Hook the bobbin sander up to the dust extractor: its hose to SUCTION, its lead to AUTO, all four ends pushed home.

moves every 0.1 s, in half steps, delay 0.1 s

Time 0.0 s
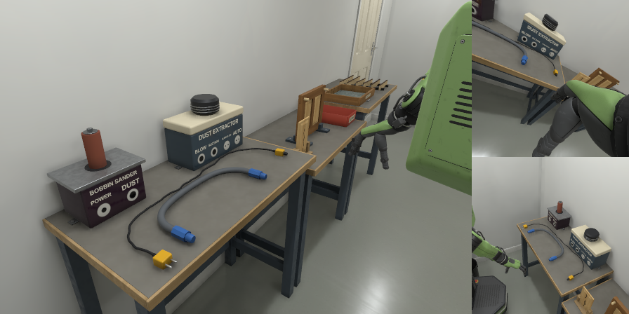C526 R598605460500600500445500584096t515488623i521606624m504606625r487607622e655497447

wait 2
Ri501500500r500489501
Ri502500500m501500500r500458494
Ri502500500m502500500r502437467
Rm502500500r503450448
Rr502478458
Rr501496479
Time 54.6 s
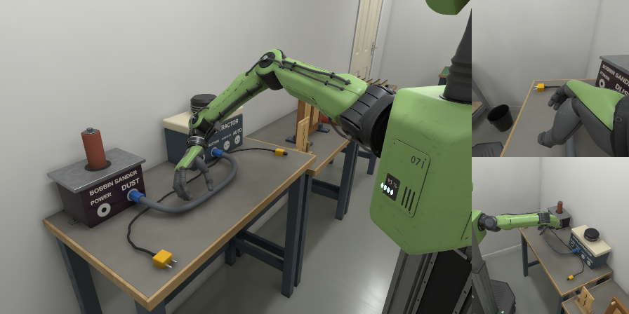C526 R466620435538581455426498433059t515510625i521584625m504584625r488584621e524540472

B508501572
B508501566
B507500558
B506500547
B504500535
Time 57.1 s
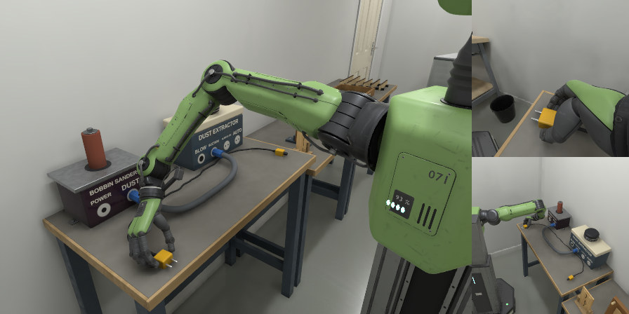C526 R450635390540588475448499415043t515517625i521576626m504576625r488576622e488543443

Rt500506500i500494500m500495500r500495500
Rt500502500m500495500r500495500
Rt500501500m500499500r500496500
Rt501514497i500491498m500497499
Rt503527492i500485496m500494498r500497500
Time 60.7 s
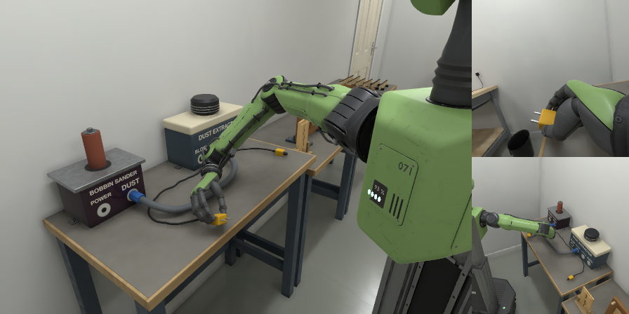C526 R484628422541559431428474436030t514525624i522569626m505571626r488563622e532558476

R500500500 B506500420
B505500421
B505500423
B505500427
B505500432
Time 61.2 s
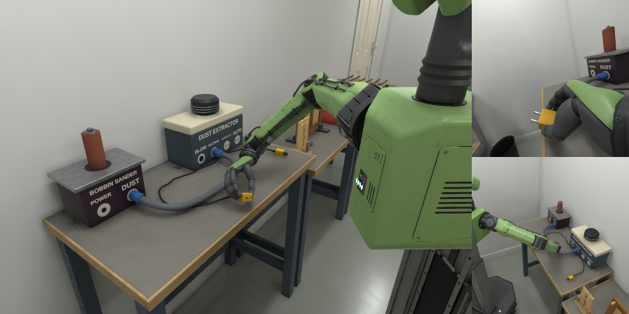C526 R504628449518559422412474460030t514525624i522569626m505571626r488563622e565558486

B505500439
B504500447
B503500456
B503500465
R498498498 B502500476
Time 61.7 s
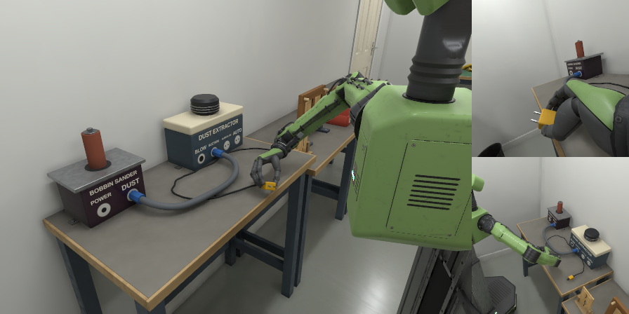C526 R524628464501559420406474480030t514525624i522569626m505571626r488563622e591558487

B501500487
hold
hold
hold
R500500520501506496500t506528491 B500500500
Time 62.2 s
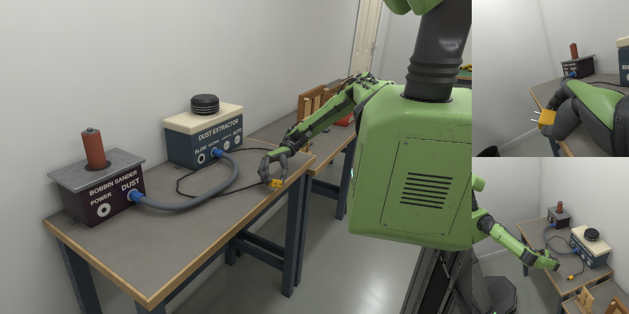C526 R528627467497559420405474484030t514525624i522569626m505571626r488563622e597558486

R500502545504512493500
R501502570506518491500
R501502588507524487500
R499502604509532486500
R493500613512538484500
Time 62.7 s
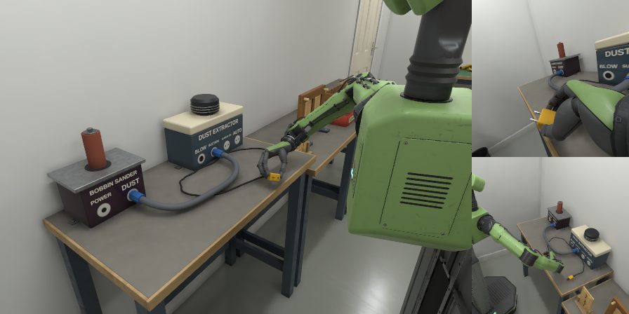C526 R528628481492562422402481496030t516524624i522569626m505570626r488563622e597558486

R479500614514546485500
R462498608516552485500
R446498597517554487500
R432498585517556489500
R427500570516558493500
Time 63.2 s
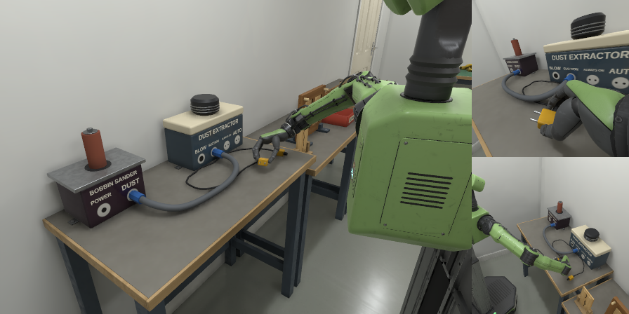C526 R521628511471573438407493535030t516524624i522569626m505570626r488563622e596557487

R430500558517558498500t503527491
R439500546516556500500
R449500536516554502500
R465502527516552503500
R479502522515552505500
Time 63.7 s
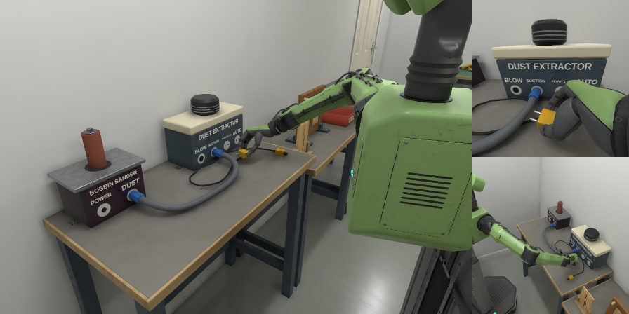C526 R504628527449581470436488576030t517524624i522569626m505570625r488563622e594555487

R493500523515554505500
R507498524515554505500
R521496527515556507500
R530494531515558507500t501528491
R533494536511558505500
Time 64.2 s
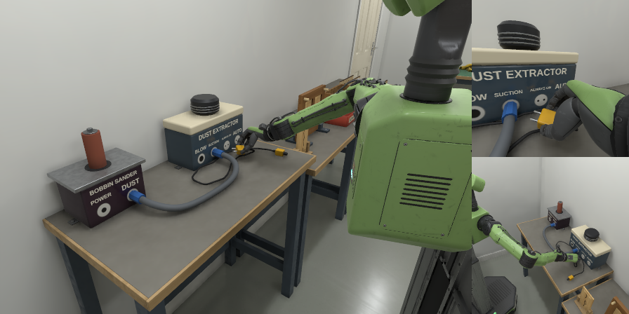C526 R503628536440579510481474595030t517524624i522569626m505570625r488563622e598564485

R532496540505560503500
R525500543500560502500
R517502545491560502500
R508500545484558500500
R503498544476554499500
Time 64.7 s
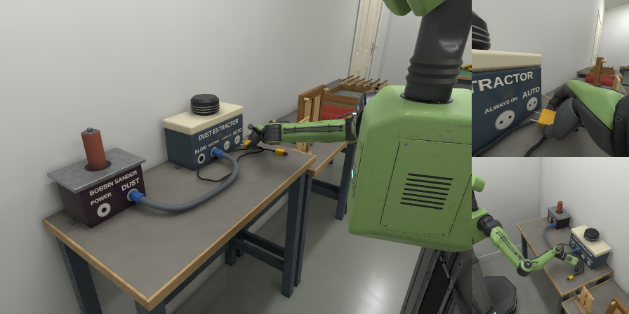C526 R511628547452577542534472590030t516524624i522569626m505570625r488563622e594591478

R496498538472546498500
R493498529471538500500
R496496520475528501500
R499496512482518500500
R501498506490510500500
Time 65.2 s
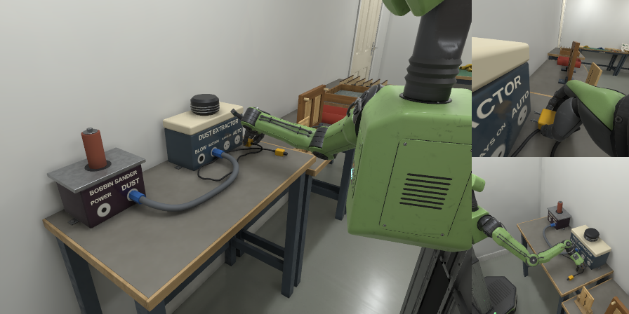C526 R510629556469588537567492574030t515524624i522569626m505570625r488563622e567598475

hold
hold
hold
hold
R502498500
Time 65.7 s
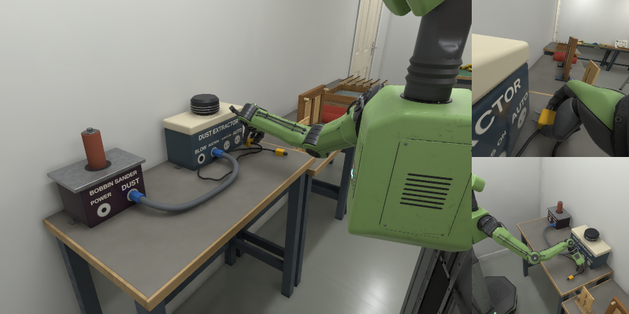C526 R510628557471589534570495571030t515524624i522569626m505570625r488563622e564597475

hold
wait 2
R495498497504494501500t503527492
R489498495510488502500
R488498497507490504500
R490498500503494503500
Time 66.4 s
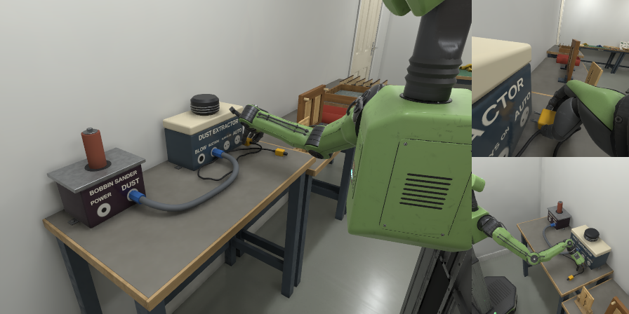C526 R509628556468588536566493575030t515524624i522569626m505570625r488563622e566598475

R492500498502496502500
hold
R500500500i498482495m500491497
R502498500500500500500t503527492
R500498502498500498500
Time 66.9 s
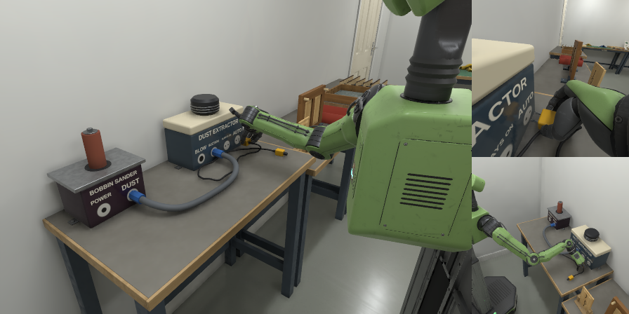C526 R507628556467587537565493576030t515524625i521569626m505570625r488563622e566598475

R497494512489502493500t503526492
R494492519476502487500
R489490514469500485500
R487490503468496487500
R490492500481496494500
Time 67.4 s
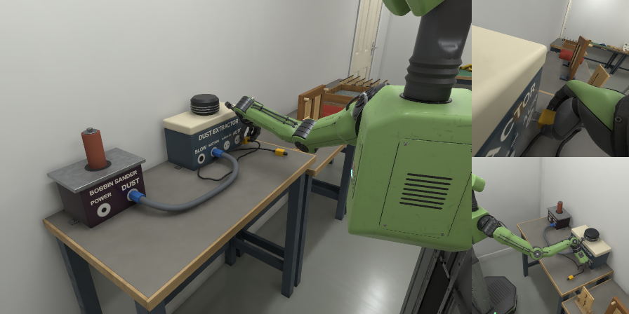C526 R506627559475595520564501577030t516524625i520569626m504570625r488563622e555593476

R496496501t502525492i500483495m500492497
R498502502502500502500
R495502503503500503500
R493504503503500503500t502526492i500482494m500491497
R495502503503500503500t502527491i500481494
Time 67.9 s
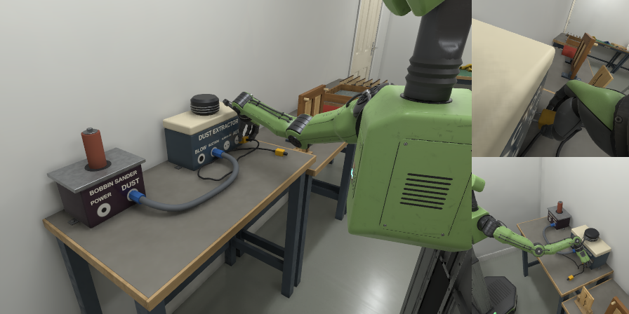C526 R504626559475596515563505578030t515524624i520569626m504570625r488563622e550589477

R495502503502500502500
Rt504529490i499481494m501490497
R496502501t505530490i499481494
Rt505531490
R496502501502500502500i500480494
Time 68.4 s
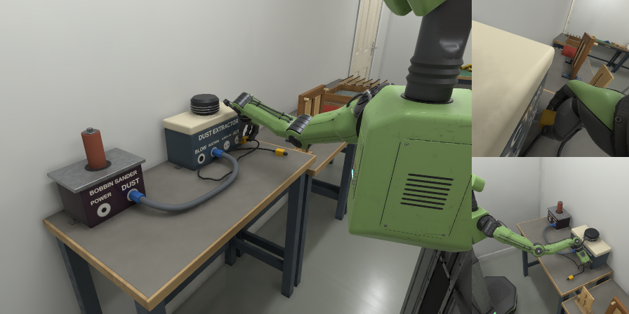C526 R504626559474595516563505577030t513524624i520569626m504570625r488563622e550589476

R496506501507502506500
R498510500514504509500
R497510497518504510500t506529491i499482495
R495512497516502512500t507533488i499479493m500489496
R491508502508500508500t509548476i499470488m500483494
